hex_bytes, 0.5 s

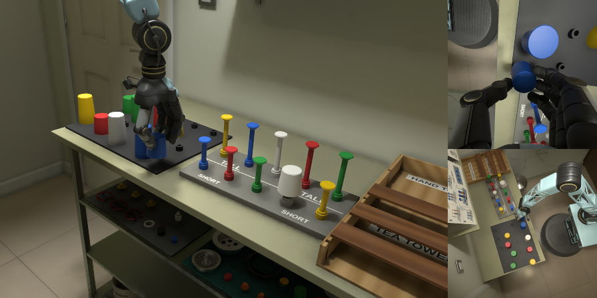R -156 440 943, 3 100 4, 53 -5 85, 41, tips 0 -30 175, 30 28 177, 0 34 178, -30 23 176. Camera 540, 3 44 90, 100 -6 0

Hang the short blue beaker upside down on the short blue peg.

46A9B6464800800800D3E8007AF82380082180F80084A81080082C80C
